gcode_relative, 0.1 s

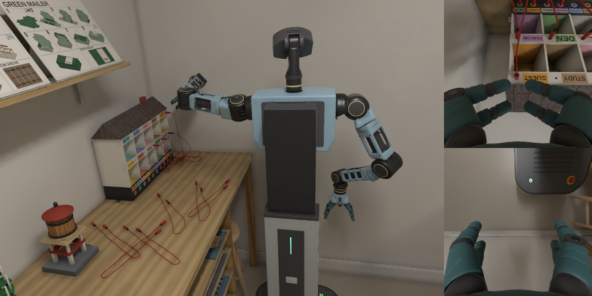R 267 -199 657, -1 0 -100, 0 100 0, 112, tips 19 -66 131, 19 66 131, -19 66 131, -19 -66 131. L 455 711 1184, 0 77 -64, -100 0 0, 18, tips 19 17 109, 19 -17 109, -19 -17 109, -19 17 109. Base. Camera -1369 -122 1681, 89 28 -36, 27 -96 -8

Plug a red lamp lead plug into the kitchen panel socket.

T1 G91 G1 X-0.5 Y0.0 Z0.2
T2 G91 G1 X-0.9 Y0.1 Z0.4 A0.0 B0.0 C0.0 S17.7
M100 (base) -17.6 0.0 0.0
